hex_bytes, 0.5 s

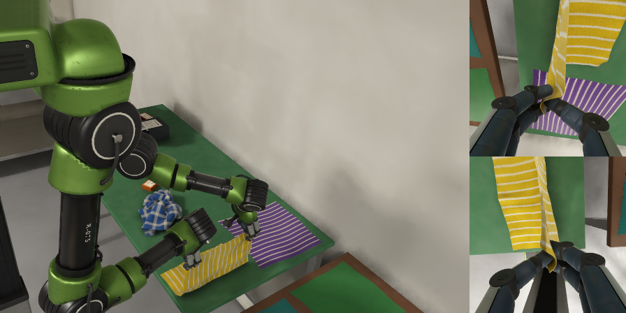R -58 933 911, 6 99 14, 59 7 -80, 0, tips 0 -2 145, 12 5 147, -12 3 146. L 129 934 1051, 24 97 11, -59 6 80, 0, tips 0 3 143, 12 -2 146, -12 -1 147. Base. Camera 1071, 4 52 85, 100 -9 0

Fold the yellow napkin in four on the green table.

7FE80682C7EC7FC805FFF80080080080080080080080080080F7FC82C80182C7FAFFD800800800800800800800800800800800800
